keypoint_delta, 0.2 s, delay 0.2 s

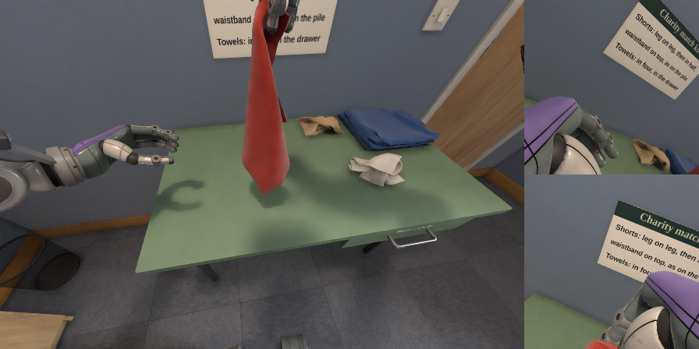R 11 35 308, -27 96 7, -15 -11 98, 0, tips 13 37 125, 23 48 125, 4 50 126, -13 47 122. L -190 234 275, 93 34 15, 16 0 -99, 45, tips 15 -16 125, 21 -77 125, 4 -77 125, -12 -77 121. Base. Head -9 49. Camera 1246, 0 75 66, 100 0 0

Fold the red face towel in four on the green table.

R476499494547507512547506512t504521492i497489496m501493497r500500500 L500500500500500504501500495t500500500i500500500m500500500r500500500 B500500500
